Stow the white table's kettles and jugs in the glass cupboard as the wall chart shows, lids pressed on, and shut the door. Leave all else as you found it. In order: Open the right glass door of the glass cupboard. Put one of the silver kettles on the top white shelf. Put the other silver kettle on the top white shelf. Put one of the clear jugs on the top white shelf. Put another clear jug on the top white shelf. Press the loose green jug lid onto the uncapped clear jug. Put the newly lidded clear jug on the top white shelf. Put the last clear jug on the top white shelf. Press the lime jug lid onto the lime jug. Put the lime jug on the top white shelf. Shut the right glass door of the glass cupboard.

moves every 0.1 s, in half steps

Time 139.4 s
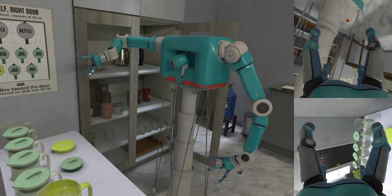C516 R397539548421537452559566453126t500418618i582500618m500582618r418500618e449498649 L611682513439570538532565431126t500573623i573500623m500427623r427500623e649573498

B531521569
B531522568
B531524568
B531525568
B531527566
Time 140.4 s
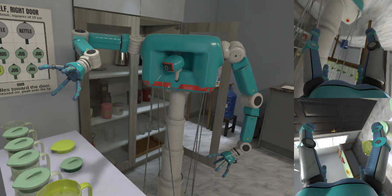C516 R418539425462537415575566495126t500418618i582500618m500582618r418500618e404498537 L614682519429570496566565461126t500573623i573500623m500427623r427500623e654573530

B533533553
B531534550
B530535546
L500498500 B528536541
B526537538
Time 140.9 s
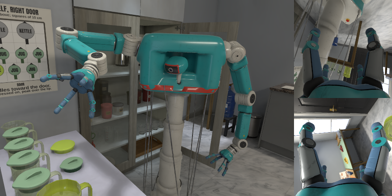C516 R446539382484537409574566514126t500418618i582500618m500582618r418500618e405498486 L613682520432570479573565478126t500573623i573500623m500427623r427500623e650573540

B524537534
R500496503 B521538529
B519539525
R499496503 B517540520
R498498501 L502498499 B515541515
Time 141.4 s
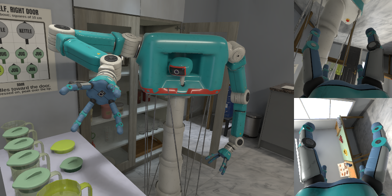C516 R471539357499537407571566526126t500418618i582500618m500582618r418500618e414498451 L613682521436570468575565491126t500573623i573500623m500427623r427500623e645573547

B513541510
B511542505
B508543500
B505543495
B503544490
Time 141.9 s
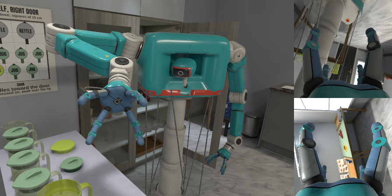C516 R483539346506537407569566531126t500418618i582500618m500582618r418500618e420498434 L613682520438570464576565496126t500573623i573500623m500427623r427500623e642573549

R496494506
hold
hold
hold
R503498501
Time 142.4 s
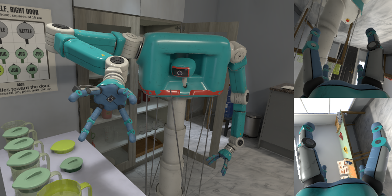C516 R478539348503537407570566529126t500418618i582500618m500582618r418500618e418498438 L613682518437570466576565494126t500573623i573500623m500427623r427500623e644573545

hold
hold
R490504507502508495500 B500500500
R481512516505514491500t500501501i499500500m500501500
R473520522506520486500i499500501m500499501r501500501
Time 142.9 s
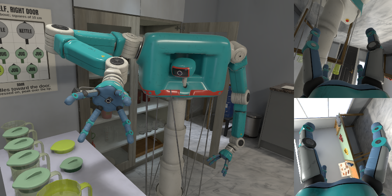C516 R475541350498539408574562525126t500419618i581500618m500582617r418500618e417499438 L614682517437570466576565494126t500573623i573500623m500427623r427500623e644573544

R468524522509526482500t500502501i498500501m500498501r502500501
R465526528508530480500t500505502i494500503m500494503r507500503
R463526529508530480500t500502501i498500501m500498501r502500501
R462528527511530481500t500505503i492500504m500492504r509500504
R463528524510530480500t500499500i501500500m500500501r499500500
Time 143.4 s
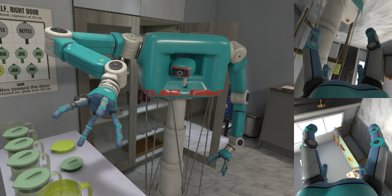C516 R465549357482549415589546508126t500423620i576500621m500577620r424500621e415501440 L613682517437570466576565494126t500573623i573500623m500427623r427500623e644573545

R464528526510530480500t500505502i491500504m500490504r509500504
R462526527508530480500t500509503i486500505m500485505r513500505
R462528527509530482500t500506503i489500504m500489504r510500504
R463528524511528481500t500499500i501500500m500502500r499500500
R463528524510528480500t500493498i510500496m500511496r490500496
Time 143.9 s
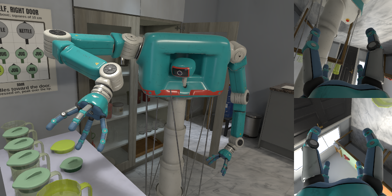C516 R455557364471561426595529486126t500428623i568500624m500568624r432500624e413503443 L613682518437570466576565494126t500573623i573500623m500427623r427500623e644573545

R461528525508530480500t500495498
R462528527509530482500
R464526526510530480500i502500499m500502499r498500499
R463528524510530480500
R463528524510528480500t500501501i500500501r501500501
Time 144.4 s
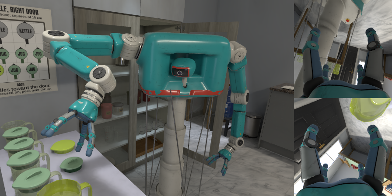C516 R445566371464573441591514461126t500424621i576500621m500576621r424500621e410504447 L613682518437570466576565494126t500573623i573500623m500427623r427500623e644573545

R461528525511528481500
R461526525509530482500i499500501m500499501
R462528527508530480500
R461528525510530480500t500501501i498500501m500498502r501500501
R461528525510528480500m500498501
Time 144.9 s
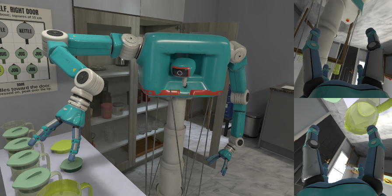C516 R434574379465584459579503438126t500425622i575500622m500575622r425500622e407503451 L613682518437570466576565494126t500573623i573500623m500427623r427500623e644573545

R463526524508528480500t500502501i498500501m500498501r502500501
R461528525509530482500
R461528525511530481500t500502500m500499500
R461528525510528480500
R461526525510528480500i498500501m500498501r502500501e493490514
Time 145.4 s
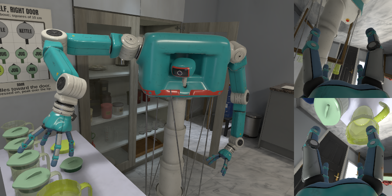C516 R424583386472593475559496420126t500428623i573500623m500573623r427500623e405503456 L613682518437570466576565494126t500573623i573500623m500427623r427500623e644573545

R459528526508530480500t500504502i492500503m500493503r508500503
R461528525508530480500t500501500i499500500m500499500r501500500
R459528526511530481500t500505502i494500502m500493502r506500502
R461528525511528481500t500500499i501500499m500501499r498500499
R461528525508528480500t500505501i492500502m500493502r507500502
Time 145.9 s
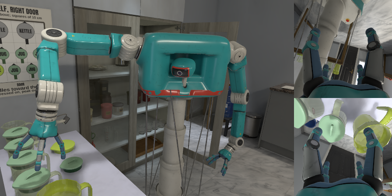C516 R415590392483598489537496407123t500431624i568500625m500568625r432500625e403502459 L613682518437570466576565494126t500573623i573500623m500427623r427500623e644573546

R461528525508528480500t500499499i502500499m500502499r498500499
R463526524509528482500t500504501i494500501m500494501r506500501
R467524523509526482500t500497499i504500498m500504498r496500498
R474520519507520486500
R480514514505514491500
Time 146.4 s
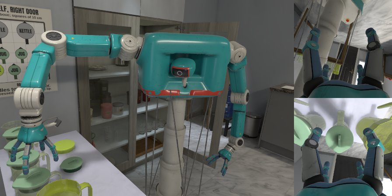C516 R406597398498600498513499401123t500431624i567500624m500567624r432500624e402505461 L613682518437570466576565494126t500573623i573500623m500427623r427500623e644573546

R488506508502508495500r498500499
hold
hold
hold
R496520500503502501500
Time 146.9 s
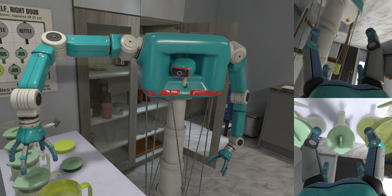C516 R405599399500600499509499400126t500430623i569500623m500570623r430500623e402505461 L613682518437570466576565494126t500573623i573500623m500427623r427500623e644573546

R490544498
R488556497500504500500
R487554495
R492544497500502500500
R496536500500502500500t500505500i496500500m500496500r504500500
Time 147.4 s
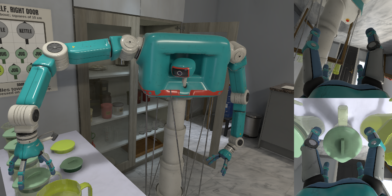C516 R402613398500600500507500400126t500430623i569500623m500569623r430500623e404515458 L613682518437570466576565494126t500573623i573500623m500427623r427500623e644573546

R498530501t500512500i488500500m500488500r512500500
R500528500t500512500i488500500
R500516500t500509500i489500500m500489500r511500500
Rt500499500i501500500m500489500r511500500
Rt500497501i496500501m500497501r504500501
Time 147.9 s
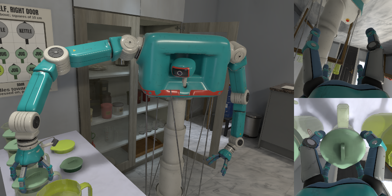C516 R402617398500600500506500400105t500439623i561500623m500557623r442500623e406520457 L613682518437570466576565494126t500573623i573500623m500427623r427500623e644573546

Rt500503501i487500501m500490501r510500501
Rt500511502i478500501m500482501r518500501
Rt500512501i477500500m500480500r521500500
Rr521500500
hold
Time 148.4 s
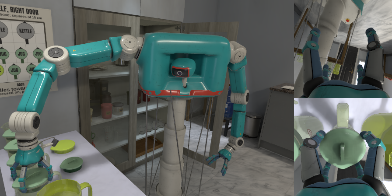C516 R402618398500600500506500400102t500440624i558500623m500555624r443500623e406520457 L613682518437570466576565494126t500573623i573500623m500427623r427500623e644573546

hold
R501470502
R501440502
R500412500
R501396502
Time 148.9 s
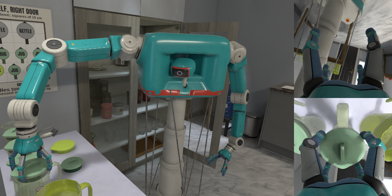C516 R402604399500600500506500400102t500439624i558500623m500555624r443500624e403512459 L613682518437570466576565494126t500573623i573500623m500427623r427500623e644573546

R500386500
R500388500e492432520
R504388500
R509388500
R521390501500498500500
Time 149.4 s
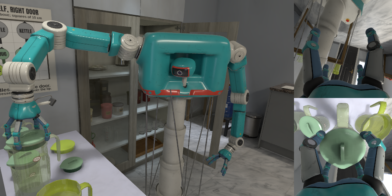C516 R403575398500600500507500400102t500439624i558500623m500555624r443500623e401495466 L613682518437570466576565494126t500573623i573500623m500427623r427500623e644573545

R532392502
R548400504500496500500
R563410503500494500500
R579424502500492500500
R590438503502492499500
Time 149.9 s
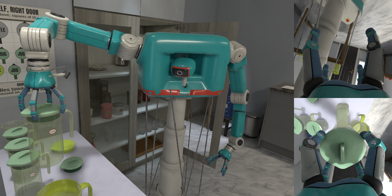C516 R417553399500600500511500401102t500439624i558500623m500555624r443500624e401486470 L613682518437570466576565494126t500573623i573500623m500427623r427500623e644573545

R597452504502492499500
R604462504500492500500
R606470503500490500500
R608474504499490498500e519510451
R608476504499490498500e524510444
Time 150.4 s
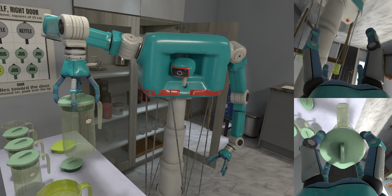C516 R445543400500600500520500402102t500439624i558500623m500555624r443500624e404488461 L613682518437570466576565494126t500573623i573500623m500427623r427500623e644573545

R608474504500490500500e528518438
R608474504502490499500e532522433
R608474504501490497500e543520428
R608474504499492498500e551516427
R608476504500492500500e559508428
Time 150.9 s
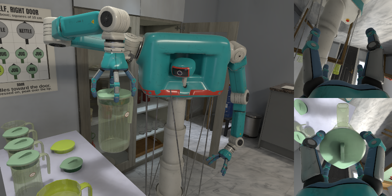C516 R474537401500600500528500404102t500439624i558500623m500555624r443500624e414493442 L613682518437570466576565494126t500573623i573500623m500427623r427500623e644573545

R608474504500490500500
R606474505499490498500
R606474505499490498500
R606474505500490500500
R609474505502490499500e591478450
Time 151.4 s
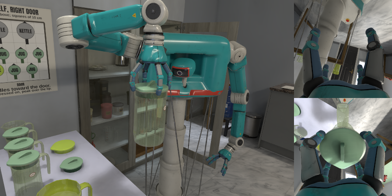C516 R506530402500600500538500407102t500439624i558500623m500555624r443500624e435493424 L613682518437570466576565494126t500573623i573500623m500427623r427500623e644573545

R609474505501490497500e592466460
R608472504499490498500e597468467
R606474505499490498500
R602474504500492500500
R595476503500492500500
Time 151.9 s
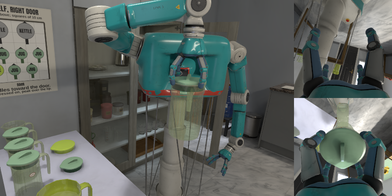C516 R534524403500600501546501411102t500439624i558500623m500555624r443500624e461486416 L613682518437570466576565494126t500573623i573500623m500427623r427500623e644573546

R577480503499492498500
R555486505
R528490502
hold
R498496501500498500500
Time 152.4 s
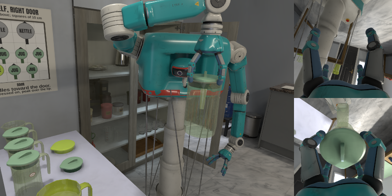C516 R544522403500600500548500412102t500439624i558500623m500555624r443500624e473484415 L613682518437570466576565494126t500573623i573500623m500427623r427500623e644573546

hold
hold
hold
hold
B499500499
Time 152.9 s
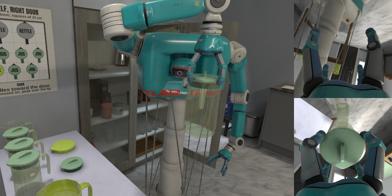C516 R544522403500600500549500413102t500439624i558500623m500555624r443500624e473484415 L613682518437570466576565494126t500573623i573500623m500427623r427500623e644573545

B498500497
Ri478499500m499482500r520499500 B497500496
Ri478499500m499482500r520499500 B496500495
Ri478499500m499482500r520499500 B495500494
Ri478499500m499482500r520499500 B495500493
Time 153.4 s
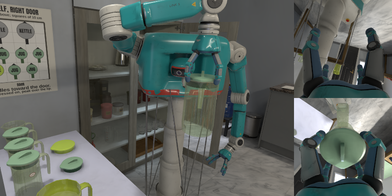C516 R542522405500600500548500412102t500439624i558500623m500555624r443500624e472484417 L613682519437570467576565493126t500573623i573500623m500427623r427500623e644573546

Ri478499500m499482500r520499500 B494500493
Ri478499500m499482500r520499500 B493499492
Ri478499500m499482500r520499500 B493499491
Ri478499500m499482500r520499500 B492499490
Ri478499500m499482500r520499500 B491498490
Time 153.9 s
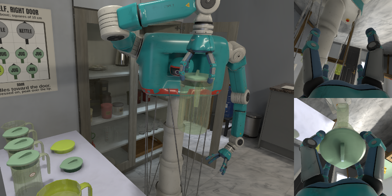C516 R539522409500600500545500411102t500439624i558500623m500555624r443500624e469484423 L613682520436570468575565491126t500573623i573500623m500427623r427500623e645573547

Ri478499500m498482500r520499500 B491498489
Ri478499500m498482500r520499500 B491498488
Ri478499500m498482500r520499500 B490497486
Ri478499500m498482500r520499500 B490497486
Ri478499500m498482500r520499500 B489497484
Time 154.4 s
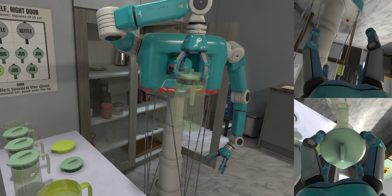C516 R536522414500600500542500409102t500439624i558500623m500555624r443500624e466484431 L613682523435570470575565488126t500573623i573500623m500427623r427500623e646573549

Ri478499500m498482500r520499500 B489496483
Ri478499500m498482500r520499500 B489496481
Ri478499500m498482500r520499500 B489496479
Ri478499500m498482500r520499500 B489496477
Ri478499500m498482500r520499500 B489495476
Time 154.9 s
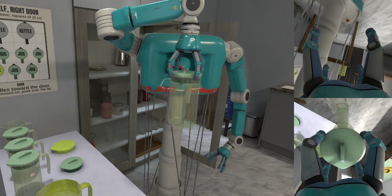C516 R532522421500600500539500408102t500439624i558500623m500555624r443500624e463484439 L613682527434570473575565486126t500573623i573500623m500427623r427500623e647573551

Ri478499500m498482500r520499500 B489495476
Ri478499500m498482500r520499500 B490495475
Ri478499500m498482500r520499500 B490494474
R498498501i478499500m498482500r520499500 B490494475
Ri478499500m498482500r520499500 B491494475
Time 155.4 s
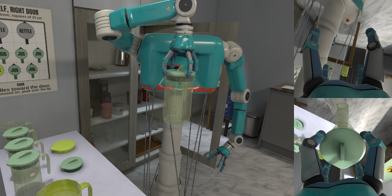C516 R528522427500600500535500406102t500439624i558500623m500555624r443500624e460484448 L613682530433570476574565482126t500573623i573500623m500427623r427500623e648573553

Ri478499500m498482500r520499500 B492493475
Ri478499500m498482500r520499500 B492493478
Ri478499500m498482500r520499500 B492492479
Ri478499500m498482500r520499500 B492492479
Ri478499500m498482500r520499500 B493492480
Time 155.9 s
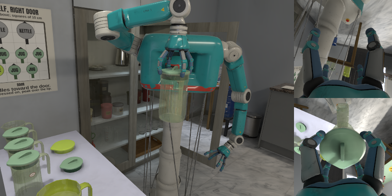C516 R524522432500600500532500405102t500439624i558500623m500555624r443500624e457484456 L614682531432570478573565480126t500573623i573500623m500427623r427500623e649573553

Ri478499500m498482500r520499500 B494492480
Ri478499500m498482500r520499500 B495491483
R503496500i478499500m498482500r520499500 B495491485
Ri478499500m498482500r520499500 B496490487
Ri478498500m498482500r520498500 B497490488
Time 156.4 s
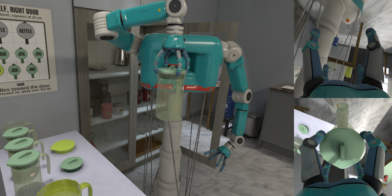C516 R522522435500600500529500404102t500439624i558500623m500555624r443500624e455484461 L614682531431570480573565477126t500573623i573500623m500427623r427500623e650573552

Ri478498500m498482500r520498500 B498490491
Ri478498500m498482500r520498500
Ri478498500m498482500r520498500 B499489496
Ri478498500m498482500r520498500 B496489495
Ri478498500m498482500r520498500 B490489488
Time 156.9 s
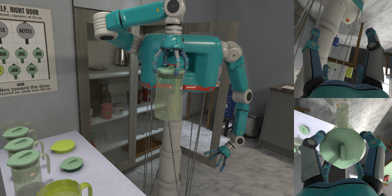C516 R521522436500600500528500404102t500439624i558500623m500555624r443500624e454484464 L614682532431570481572565477126t500573623i573500623m500427623r427500623e650573552

R499496506i478498500m498482500r520498500 B483489477
R498496507i478498500m498482500r520498500 B475491460
R496494508i478498500m498482500r520498500 L500498503 B468492443
R498494507498502501500i478498500m498482500r520498500 B462493430
R498496504i478498500m498482500r520498500 B455493421
